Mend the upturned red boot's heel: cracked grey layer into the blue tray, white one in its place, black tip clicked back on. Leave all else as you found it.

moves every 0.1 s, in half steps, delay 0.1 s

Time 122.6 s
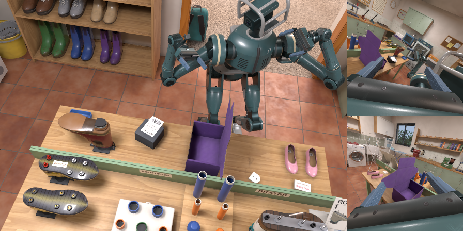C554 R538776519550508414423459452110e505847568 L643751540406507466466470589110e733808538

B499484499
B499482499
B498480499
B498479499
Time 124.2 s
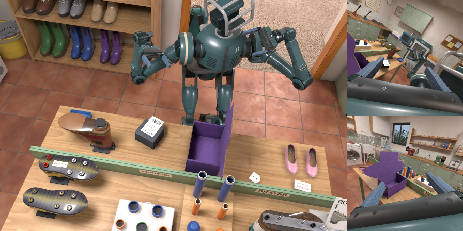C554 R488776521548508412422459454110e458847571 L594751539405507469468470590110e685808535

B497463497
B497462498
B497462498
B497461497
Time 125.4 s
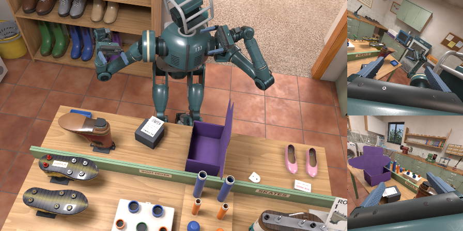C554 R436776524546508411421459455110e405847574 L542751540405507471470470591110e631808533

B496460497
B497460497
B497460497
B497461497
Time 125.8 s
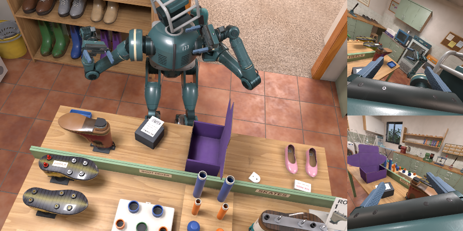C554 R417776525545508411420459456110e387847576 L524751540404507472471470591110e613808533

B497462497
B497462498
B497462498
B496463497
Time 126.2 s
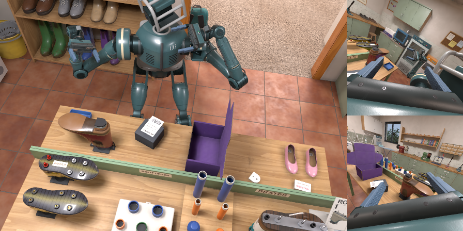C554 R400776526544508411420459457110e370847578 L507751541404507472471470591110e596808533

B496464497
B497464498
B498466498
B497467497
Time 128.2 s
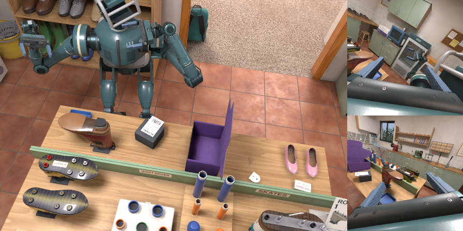C554 R342776532542508409419459459110e314847584 L449751544403507475474470592110e538808534

B499493499
B500494500
B500496500
hold
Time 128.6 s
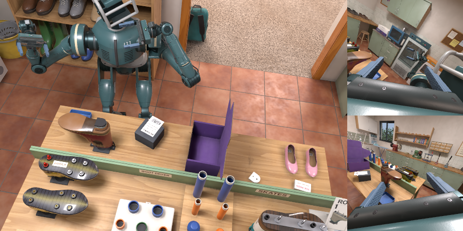C554 R340776532542508409419459459110e311847584 L447751544403507475474470592110e535808534

hold
hold
hold
hold
hold
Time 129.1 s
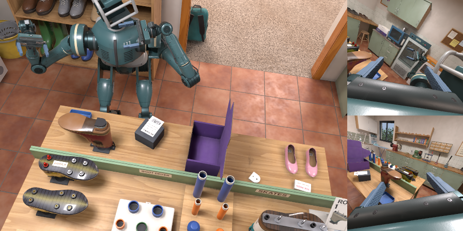C554 R340776533542508409419459459110e311847585 L447751544403507475474470592110e535808534

Re502500489
Re507500470
Re511500454
R500500500e512498449
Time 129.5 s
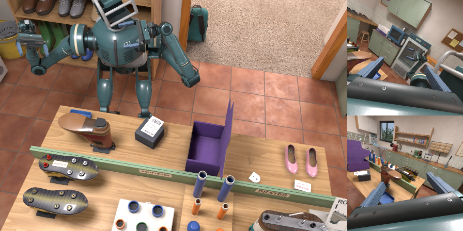C554 R340776533542508409419459459110e313847579 L447751544403507475474470592110e535808534

Re512496449
Re514494449
Re516492448
R502500496500502500468e515490456 L500502497500500500462
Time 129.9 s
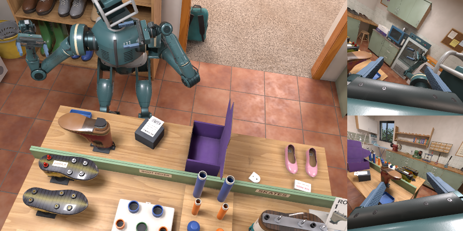C554 R340776533542508409419459459110e316845568 L447751544403507475474470592110e535808534

R510502487504504499500e505492476 L502508489500496497500
R522504476510508500500 L504516479502492493500
R540506457516512501500 L508526467506486488500
R557510440522516499500 L508534454510482483500
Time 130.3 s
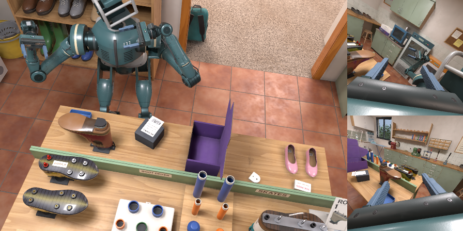C554 R346777525535516408416462461078e314842566 L448755538406515468465469588074e537808535

R572514429525520496500 L510540447512478479500
R571516432524520495500e451416524 L512540449512478479500
R554512449518514497500 L508530461508484484500
R536510465513510498500 L505522474507488490500
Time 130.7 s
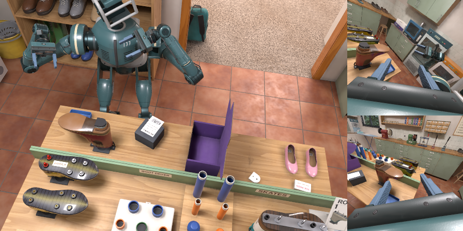C554 R359780513524529407411469467078e305826571 L449762529414529458450469581072e540806537

R531508472510508497500 L504518479506490491500
R531508472510508497500e483432508 L506516478506490491500
R530510470512508496500e503450470 L505516476506490491500
R536510465512510496500e526476418 L505522474506488488500
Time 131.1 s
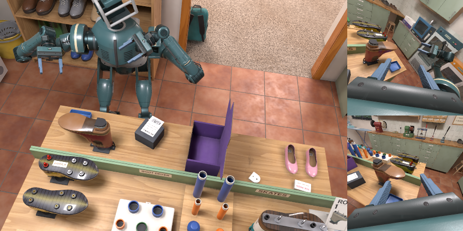C554 R365782507518537409408474471078e302812571 L450766524419536453442469576072e541804538

R544510459514512495500e546482391 L507524470508486487500
R549512458515512496500e555476396 L509524468508484487500
R560516450519516496500e560466400 L510530463510482483500
R572520439524520495500 L511538454513478480500
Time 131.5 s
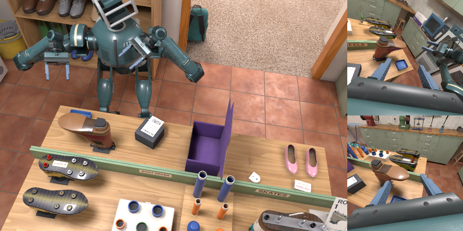C554 R378785495509549413404481479078e313807549 L452773516432550446429472564072e540801537

R580522433525520494500 L513540448513476478500
R584524435525520494500e593466418 L514540449513476478500e494488492
R582524436525522494500e583448440 L514540452513476478500
R582522433526522491500e578446454 L516540451513476478500
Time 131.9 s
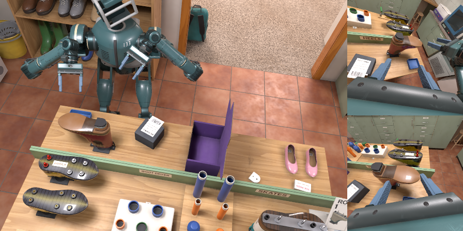C554 R394789483499563422401487490078e333798530 L455781506449564442416479550072e537797535

R582522433524520489500e578444464 L514540449513476478500
R582524433524520489500e580442473 L514542449513474478500e485472494
R581522434524520489500e581438482 L514540449513474478500e488466497
R578520437523518488500e588448484 L516540451513476478500e489464498
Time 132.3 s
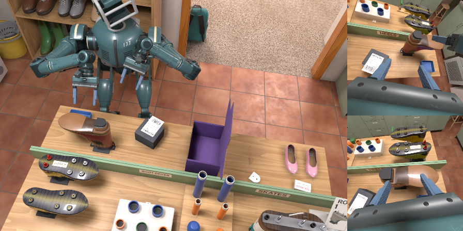C554 R414795467491578438400495507078e352785524 L458791494476578442405492529072e534791533

R568516444519516488500e586470485 L515538454511480482500e488466501
R558514454514512489500 L513532460509482486500e491470502
R542510469510508493500 L510522470508486491500e489480498
R524508479506504495500 L506514481506492495500e489492496
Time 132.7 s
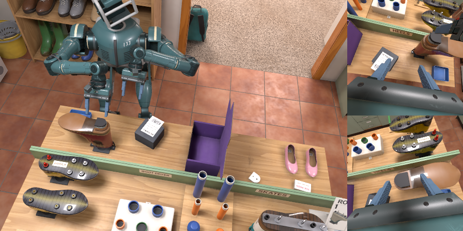C554 R424797459490584446401498516078e369780521 L461797486490583446402499518072e531785533

R513504488504502495500 L503508490e495502496
hold
hold
hold
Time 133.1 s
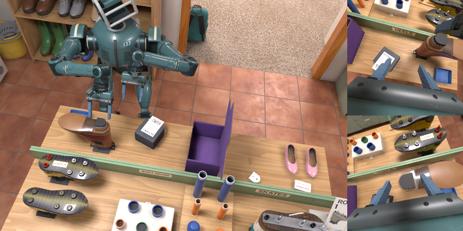C554 R426797457491585448401500517078e371780521 L461798485491584447401500516072e531785533

R500514497500498500488
R501528494
R498538494500498500500
R499540496500498500500
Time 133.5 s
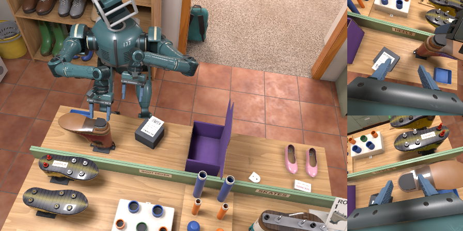C554 R426802457492585448401500515066e370783520 L461798485491584447401500516072e531786533

R499534496500498500500
R500520497
R500508500
hold
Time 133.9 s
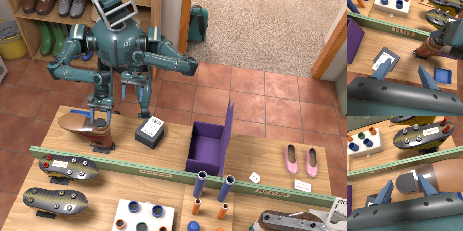C554 R426807456492585447401500514066e368786520 L461798485491584447401500516072e531786533

hold
R500500500500500500460
R500500500500500500460
R500500500500500500460
R500500500500500500460
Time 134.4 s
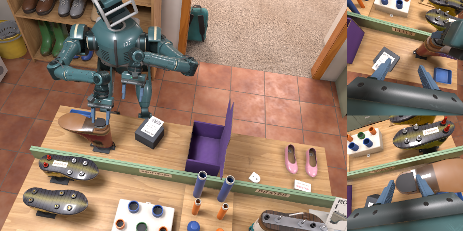C554 R426807456492585447401500514049e368786520 L461798485491584447401500516072e531786533

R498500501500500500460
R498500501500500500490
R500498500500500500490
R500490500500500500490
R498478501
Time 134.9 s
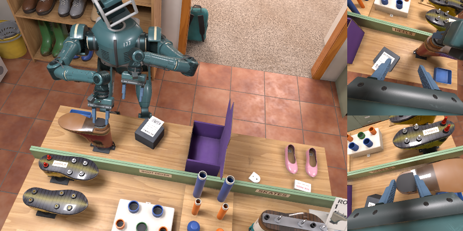C554 R426807456492585448401500514048e368786520 L461798485491584447401500516072e531786533

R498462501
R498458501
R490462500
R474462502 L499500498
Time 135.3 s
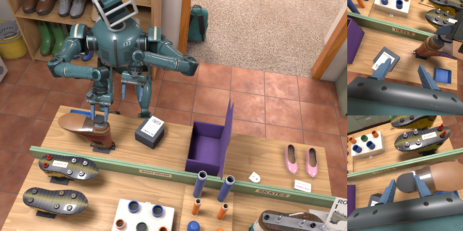C554 R425799456492585447401500514049e370782521 L461798485491584447401500516072e531786533

R446464505 L490500493
R423466508500500500490 L478500484
R406472508500500500490 L459500468499498498500
R400476507500500500490 L444498455
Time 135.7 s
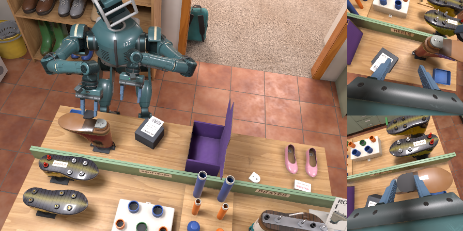C554 R410792458493585447401500514046e358780523 L456798482491584447401500516072e526785530

R396480508500500500490 L428498444
R397482510 L422498439
R400482510 L420500437
R406484508 L423504438
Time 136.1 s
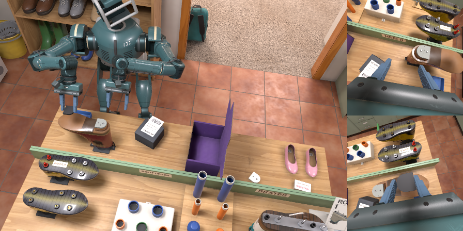C554 R385787460493585447401500514046e342780529 L438798467492584447401500515072e508782524

R419486506 L432506443498498501500
R436490505 L445508454
R458494504 L464506469
R475496504 L481506482
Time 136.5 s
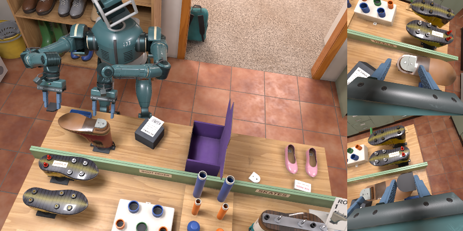C554 R373785461493585447401501514046e334781533 L428800459492584447401500515072e493781522

R490498500
R497498500 L498502497
hold
R500500500 L500500500
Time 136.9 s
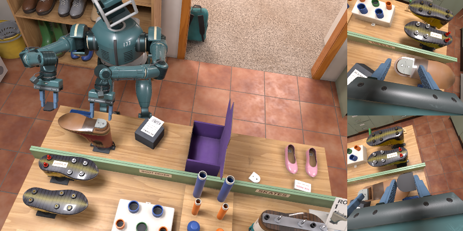C554 R372785461493585447401500514046e333781534 L427800458492584447401500515072e492781522

L500502500500500500496
L499512498
L495526496
L494538495
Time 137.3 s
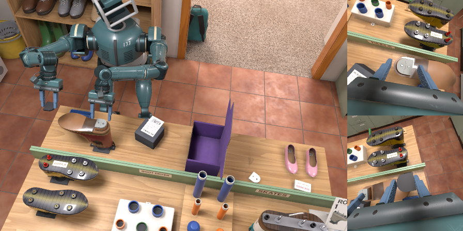C554 R372785461493585447401500514046e333781534 L426803458492584447401500515068e492783521

L496542495500502500500
L498532497
L499520498
hold
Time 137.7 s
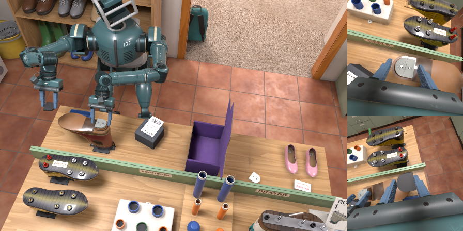C554 R372785461493585447401500514046e333781534 L425810457491584447401500515068e493786520

hold
L501500502500500500460
L500500500500500500460
L500500500500500500460
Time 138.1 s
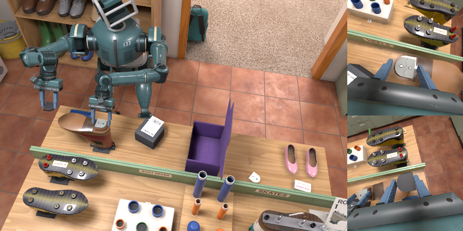C554 R372785461493585447401500514046e333781534 L426810457492584447401500515056e493787520

L500500500500500500460
L500500500500500500490
L500500500500500500490
L500498500500500500490
L500488500
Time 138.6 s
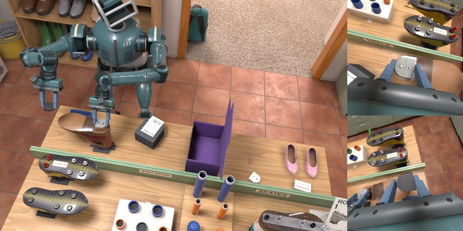C554 R372785461493585447401500514046e333781534 L426810457492584447401500515050e493787520

L500474503
L498464507
L492460516
L477472542500502500500
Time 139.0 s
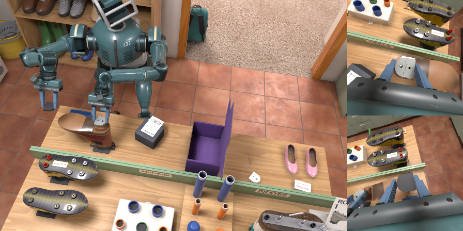C554 R372785461493585447401500514046e333781534 L424802460491584447401500515050e492783521

L462490569
L452514583500502500500
L445532584502504499500
L442554573502504499500
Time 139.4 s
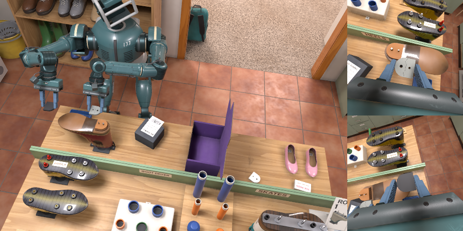C554 R372785461493585447401500514046e333781534 L415805475491584446402500518050e490782521

L440570563
L440578550500502500500
L440584543500504500500
L440586537
